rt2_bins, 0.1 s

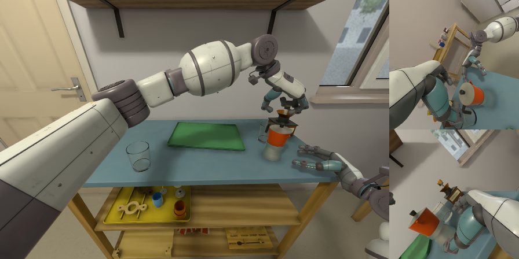R 790 -298 944, 49 85 -20, 87 -50 0, 95, tips 21 0 153, 34 115 155, 9 116 154. L 826 -182 1116, 40 -10 -91, 17 98 -3, 33, tips 23 -22 138, 23 -95 140, 9 -54 93. Camera 254 24 1304, 85 22 -47, 26 -97 0

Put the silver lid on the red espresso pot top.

0 128 128 128 128 128 128 51 128 128 128 128 128 128 128 128 128 127 130 131 128 128 128 173 127 127 128 128 126 129 128 128 128
